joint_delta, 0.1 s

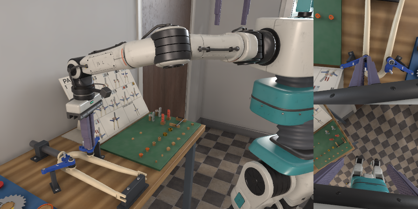R joints 150 -8 -115 60 -24 98 -120, 366 72 470, 0 0 -100, 0 -100 0, 128. L joints 74 113 -94 77 101 -74 -164, 169 726 96, 0 0 -100, -81 59 0, 9. Torso joints 385. Base. Camera -550 754 513, 87 -32 -37, -34 -94 1

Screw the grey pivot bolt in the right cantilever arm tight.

R500500500499500500500500 L500505500508496507505515
